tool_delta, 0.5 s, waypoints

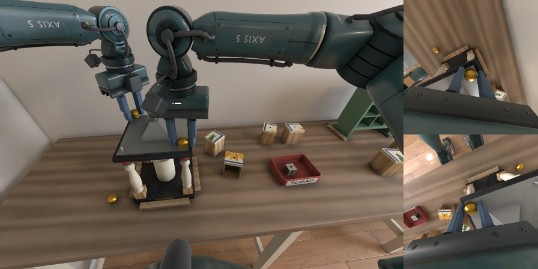R -42 241 277, 0 100 0, -100 0 4, 31. L -192 243 397, -1 100 0, 55 1 83, 31. Base. Head -7 39. Camera 457, 0 63 78, 100 0 0

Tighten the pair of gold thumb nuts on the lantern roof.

R500500501500500437490 L500500499499500437489 B500500500 E501500
